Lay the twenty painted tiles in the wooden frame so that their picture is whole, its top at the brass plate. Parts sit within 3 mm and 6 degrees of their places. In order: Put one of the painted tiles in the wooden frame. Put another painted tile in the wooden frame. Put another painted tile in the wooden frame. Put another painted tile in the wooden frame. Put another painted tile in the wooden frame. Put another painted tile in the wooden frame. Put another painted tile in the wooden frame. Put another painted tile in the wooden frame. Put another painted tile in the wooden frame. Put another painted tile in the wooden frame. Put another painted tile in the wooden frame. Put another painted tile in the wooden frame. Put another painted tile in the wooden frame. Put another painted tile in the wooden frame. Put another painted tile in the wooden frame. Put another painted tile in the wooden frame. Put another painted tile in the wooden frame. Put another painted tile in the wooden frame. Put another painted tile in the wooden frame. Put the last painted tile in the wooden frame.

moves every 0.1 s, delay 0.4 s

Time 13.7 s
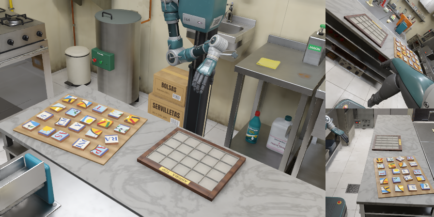C531 R569696637500600501443501418096t515488623i521606624m504606625r487607622l472604602e535688711

hold
B503502502
B510507507
B520514514
B531522521
B539529526
B546534531
B549536534
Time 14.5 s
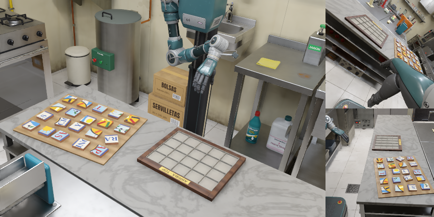C531 R570696635500600500444500417096t515488623i521606624m504606625r487607622l472604602e535688709

B552538536
R500500501 B551538536
B550537535
B546534532
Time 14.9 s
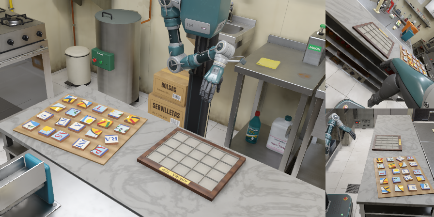C531 R577696614500600501451500413096t515488623i521606624m504606625r487607622l472604602e536688688

B541530528
B533525523
B525518518
B515511511
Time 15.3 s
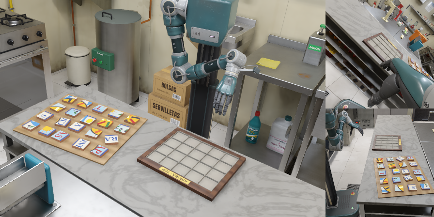C531 R589696588499600501460501408096t515488623i521606624m504606625r487607622l472604602e540688658

hold
hold
hold
hold
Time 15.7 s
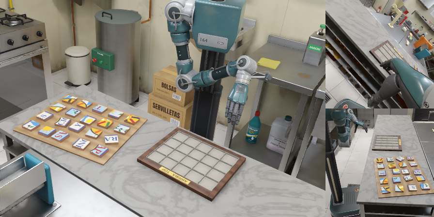C531 R597696574499600501466501406096t515488623i521606624m504606625r487607622l472604602e545688638

hold
hold
hold
hold
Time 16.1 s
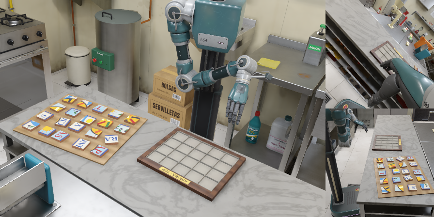C531 R598696574499600501466500406096t515488623i521606624m504606625r487607622l472604602e546688636

hold
hold
Ri501500500r500489501l500498501
Ri502500500m501500500r500458494l502476507
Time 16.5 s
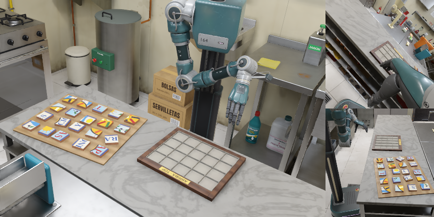C531 R598696573499600501467501406096t515488623i521606624m504606625r487607622l472604602e546688636

Ri502500500m502500500r502437467l506446496
Rm502500500r503450448l507440468
Rl505463455
Rr501497480l501490465
Rl500500486
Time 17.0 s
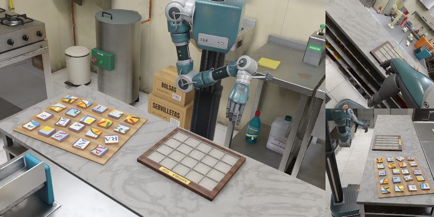C531 R598696573499600501467501406096t515488623i522605624m504606625r487589622l472597606e546688636

Rr500501495l500501494
hold
R500500499r500500498
R499500498499499500500r500500499e495501495
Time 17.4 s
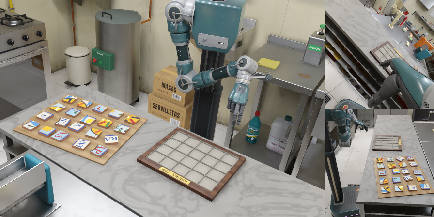C531 R598696573499600501467501406096t515488623i523606624m506606625r490539571l479538566e546688636

R499501497498499499500e490501490
R498501496498498499500e486501487
R497501494498498499500e484500484
R495502492498498498500e480499481
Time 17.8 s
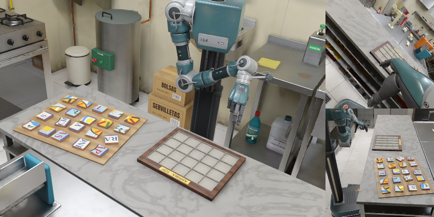C531 R598696573499600501467500406096t515488623i523606624m506606625r490540567l479539560e546688636

R494502492498497498500e477498478
R492502491498497499500e474496475
R490502490498497499500e471494472
R487503489498497499500e468491470
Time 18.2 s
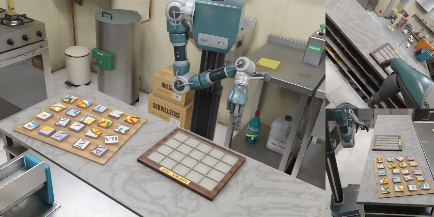C531 R597697571501600498469498405096t515488623i523606624m506606625r490540566l479539560e540688630

R483503488499498500500e465487468
R479503487499499501500e463482466
R476502487e461478465
R472501487501500502500e460474466
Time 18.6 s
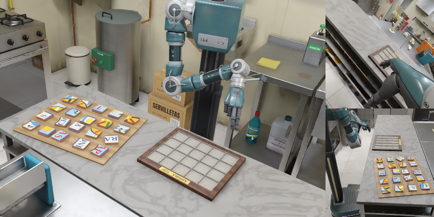C531 R593697567503600495473496404096t515488623i523606624m506606625r490540566l479539560e529686620

R467499486502502502500e460468467
R463497485502504503500e459463469
R459494486502505504500e460459471
R456491486503507504500e460454474
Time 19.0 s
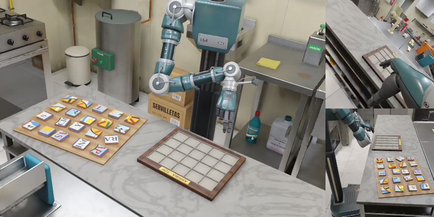C531 R584699561503600493475494403096t515488623i523606624m506606625r490540566l479539560e513679606

R453488487503509504500e461450478
R451484488503511504500e462448483
R449481490503513504500e465446488
R449477492502515504500e468444492
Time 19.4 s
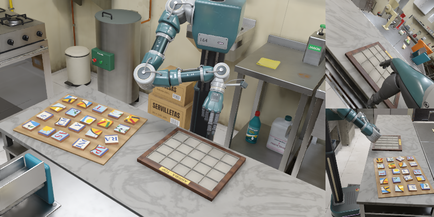C531 R568697555498600496470495405096t515488623i523606624m506606625r490540566l479539560e496664593

R450474495502516503500e469443498
R451471499501517502500e472445504
R453469501501518502500e475446508
R457468504500519502500e478449511
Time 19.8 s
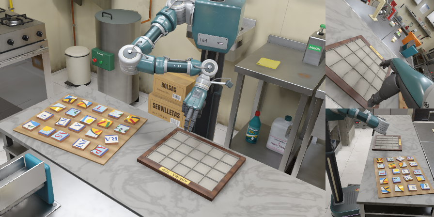C531 R543690549492600501453497412096t515488623i523606624m506606625r490540566l479539560e480642585

R461468506499519501500e481451514
R465469509499519500500
R468469511499518499500e485460521
R472471513499517499500e489455520
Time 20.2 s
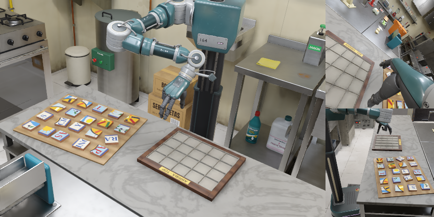C531 R522677549491599504431497427096t515488623i523606624m506606625r490540566l479539560e467618587

R477472513498517499500e491463520
R481476513498516498500e491474521
R484478513498514498500e492477521
R487481512498512498500e494480519
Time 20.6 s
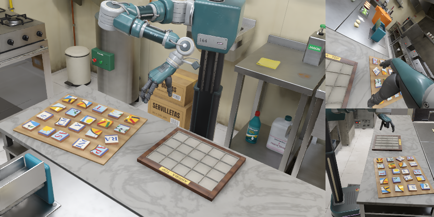C531 R506664553493600504414496449096t515488623i523606624m506606625r490540566l479539560e459600594

R490484511499511499500e495484516
R493487510499509499500e496488514
R495490508499507499500e495492513
R497492506499505499500e497494510
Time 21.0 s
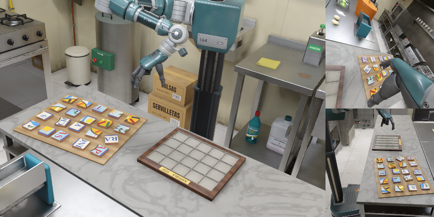C531 R498654559497600502405498470096t515488623i523606624m506606625r490540566l479539560e456586603

R499495504500503499500e498496507
hold
hold
hold
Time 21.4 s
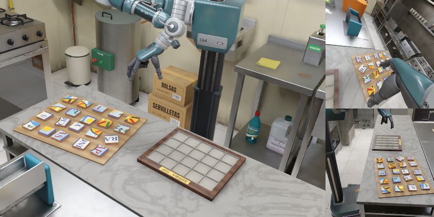C531 R495649562500600500402500482096t515488623i523606624m506606625r490540566l479539560e454581609

R501499501
R501500501
R502504501e499506501
R502512501e499514501
R502520500e499520501
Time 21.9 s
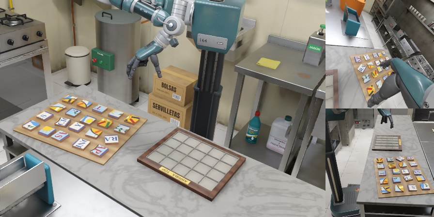C531 R494648563500600501401500483096t515488623i523606624m506606625r490540566l479539560e454579611

R501526500e499524500
R501524501e499524500
R502521501e499521501
R502519501e499521502
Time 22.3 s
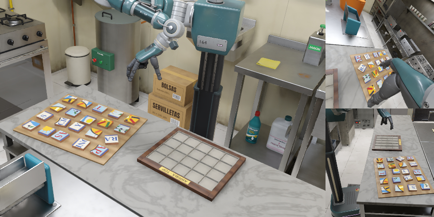C531 R494652563500600501401500483096t515488623i523606624m506606625r490540566l479539560e454582611

R502519501e499521502
R501516501e499519503
R501508500e499513503
hold
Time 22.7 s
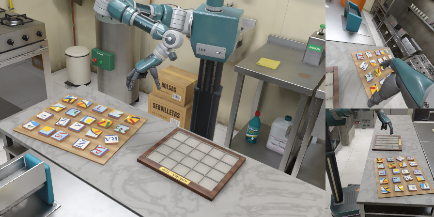C531 R494662563500600500401500483096t515488623i523606624m506606625r490540566l479539560e454592610

R502499501
hold
hold
R493501501499499501500t500501500i500497501m500499500
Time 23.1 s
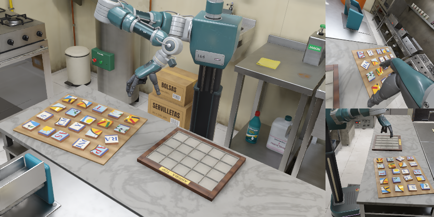C531 R494668563500600501401500483096t515488623i523606624m506606625r490540566l479539560e454599611

R483502501499497501500t500506501i500490501m500493500
R471502501500495500500t500512501i500486501m500488500
R462503501500493500500t500514501i501488500m500488500
R452505501500490500500t500511500i501490500m500488500
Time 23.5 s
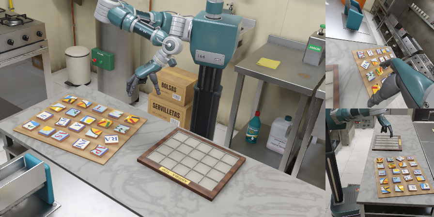C531 R494668563500600500401500483096t515488623i523606624m506606625r490540566l479539560e454599611

R444507501500488501500t500509500i500496500m500494500e483521560
R440509501499488501500t500505500i500497500m500495500e488523560
R440510501499488501500t500504500m500499500e493525554
R441511501500488501500t500510500i500495500m500495500r500500498l500500498
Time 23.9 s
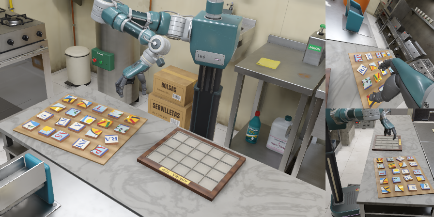C531 R482669563500600500403500477079t515499624i523591626m506595625r490540566l479539560e448603623

R441513501500488501500t500502500i500499500m500499500r500501500l501500500
R440514501500488500500t500498500m500498500r500500501
R440514501499488500500r500500501l500500501
R441515500499488500500
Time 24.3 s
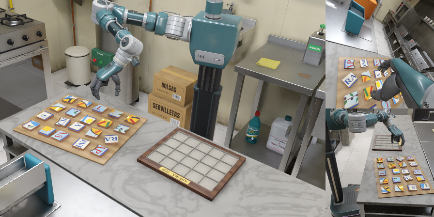C531 R454673564500600500409500458063t515508624i524586626m506588625r490540566l478539560e443613647

R442516500499488501500
R443518500500488501500
R443520500500488500500
R444522500499488500500
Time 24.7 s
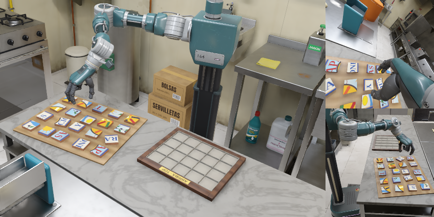C531 R428680564500600500418500442061t515509624i524585626m506585625r490540566l479539560e443621661

R445524500499488500500
R450526499499488501500
R455528498499489501500
R464529498499490501500
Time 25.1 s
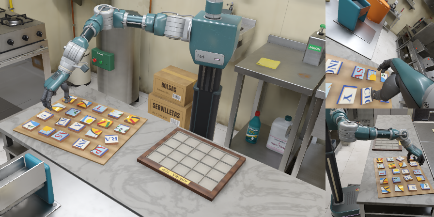C531 R402688565500600501430501428062t515509624i524585626m506585625r490540566l478539560e443622661

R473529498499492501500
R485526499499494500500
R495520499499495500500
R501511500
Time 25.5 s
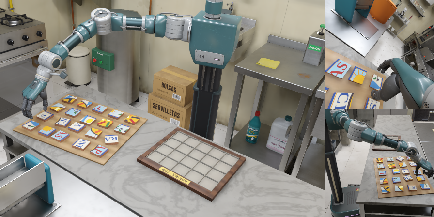C531 R380700565500600500443500418062t515509624i524585626m506585625r490540566l478539560e442624649

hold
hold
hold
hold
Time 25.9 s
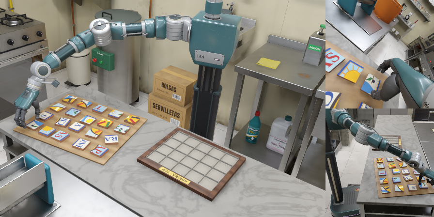C531 R373711565500600499451500413062t515509624i524585626m506585625r490540566l478539560e443633638

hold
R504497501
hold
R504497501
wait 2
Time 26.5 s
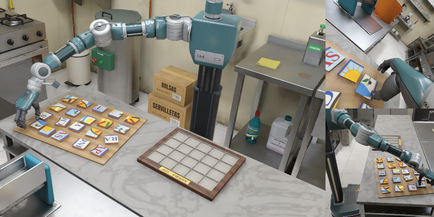C531 R374711565500600499451499413062t515509624i524585626m506585625r490540566l478539560e443634637

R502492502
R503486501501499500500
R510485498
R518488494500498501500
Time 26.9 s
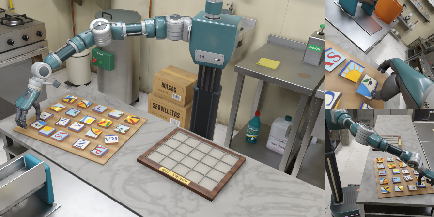C531 R374711565500600499451499413062t515509624i524585626m506585625r490540566l478539560e443633638

R527492491500497501500
R534497489500497500500
R535502487500497500500
R531506489500497500500e499496499
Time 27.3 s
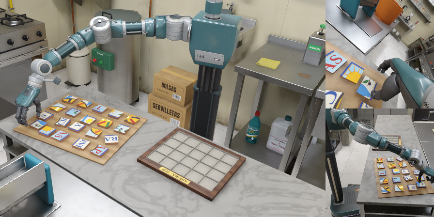C531 R375707565500600500452500412062t515509624i524585626m506585625r490540566l478539560e442631640

R522509493
R513509496
R507506499500499500500
hold
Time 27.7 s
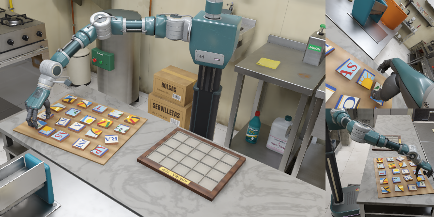C531 R387706559499600500455500410062t515509624i524585626m506585625r490540566l478539560e442628644

hold
hold
hold
R501499501
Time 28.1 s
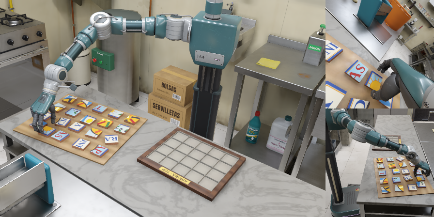C531 R393710557499600500457500410062t515509624i524585626m506585625r490540566l478539560e442627643

R501499502
hold
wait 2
R503505499
R503511499499500499500
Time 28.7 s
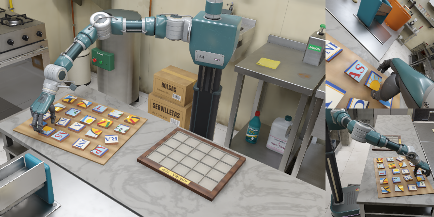C531 R393710557499600500458500409062t515509624i524585626m506585625r490540566l478539560e442627643

R503512499
R502508500500500500500
hold
hold
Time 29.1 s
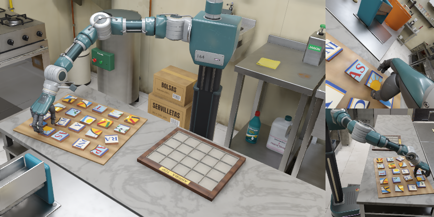C531 R393711557500600500458500409062t515509624i524585626m506585625r490540566l478539560e442627643

hold
R502500501t500506500i500495500m500494500
R502501501t500511500i500489500m500489500
Rt500504500i500498500m500498500
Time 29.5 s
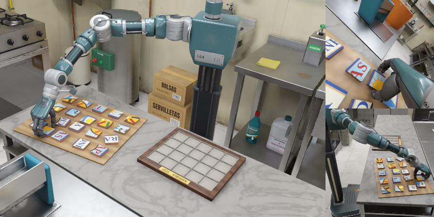C531 R393715557500600500458500409062t515509624i524585626m506585625r490540566l478539560e442629641

Rt500509499i499497499m500497499r500500498l500500498
Rt501515498i499496499m500495498r500500497l501500497
Ri499494499r500500497
Rt501514498i500492499m500492498r500500497l501501497
R503497501r500500497
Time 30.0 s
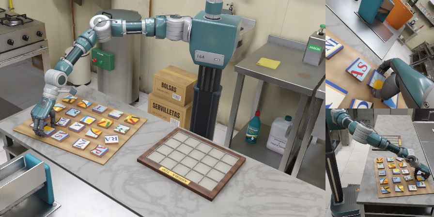C531 R393715557500600500458500409052t515513625i524580626m506580626r490540566l478539560e442630641

R503496501m500492499r500500497l500500498
R502491501r500500497l500500498
R504486500
R511482497500501501500r500501497l500501498
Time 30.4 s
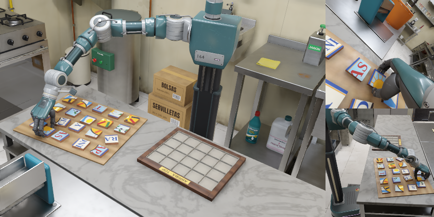C531 R393715557500600500458500409049t515515624i524580625m506580625r490540562l479540556e442630641

R519482494
R532484489500501500500
R543487485500501500500t501515498r499501499l500501499
R553489481500502500500
